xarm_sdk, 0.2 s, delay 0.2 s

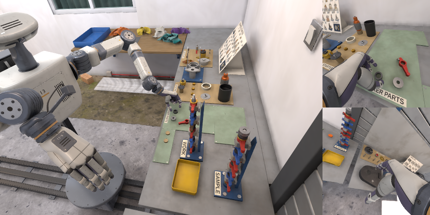R 589 -211 404, 0 0 -100, 100 0 0, 96, tips 15 -12 123, 21 106 124, 4 106 125, -13 107 122, -28 104 102. L 506 442 38, 41 -28 -87, -57 -82 0, 31, tips 15 -15 124, 15 -79 125, 7 -44 74, -10 -40 66, -21 -39 59. Camera 906 -331 833, -41 62 -67, 87 48 -9
right.set_servo_cartesian([588.8, -210.6, 403.8, 180.0, 0.0, 90.0])
right.set_gripper_position(850)
right.move_thumb(15.0, -12.0, 123.1)
right.move_index(21.1, 105.6, 124.2)
right.move_middle(4.0, 106.3, 125.3)
right.move_ring(-12.5, 106.7, 121.6)
right.move_little(-28.1, 104.4, 102.2)
left.set_servo_cartesian([506.2, 442.1, 38.1, -179.7, -29.8, -35.1])
left.set_gripper_position(278)
left.move_thumb(15.2, -14.9, 123.8)
left.move_index(15.3, -79.0, 125.2)
left.move_middle(6.5, -43.6, 74.2)
left.move_ring(-9.9, -40.4, 65.6)
left.move_little(-21.1, -38.8, 59.4)

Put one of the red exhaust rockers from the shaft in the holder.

right.set_servo_cartesian([588.6, -210.7, 403.9, 180.0, 0.0, 90.0])
left.set_servo_cartesian([529.4, 410.6, 122.3, -179.7, -29.8, -35.2])
left.set_gripper_position(276)
left.move_thumb(15.2, -14.4, 123.8)
left.move_index(15.2, -78.9, 125.2)
left.move_middle(6.6, -43.7, 74.0)
left.move_ring(-10.0, -39.9, 65.8)
left.move_little(-20.8, -38.9, 59.5)
